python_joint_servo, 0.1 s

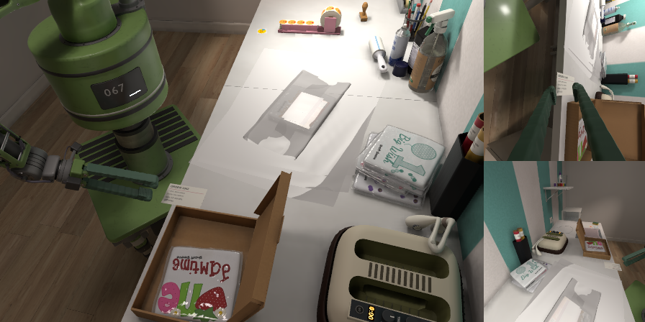R joints 57 82 112 -112 -52 74, 386 -58 52, 37 77 -52, 22 47 85, 44. Torso joints 139. Camera 1127 -91 886, -60 29 -75, 52 85 -9
arm.servo_j([0.990, 1.436, 1.954, -1.957, -0.908, 1.292])
arm.gripper.move(0.044)
torso.move(0.139)

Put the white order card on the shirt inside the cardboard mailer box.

arm.servo_j([1.052, 1.587, 1.754, -2.095, -1.017, 1.377])
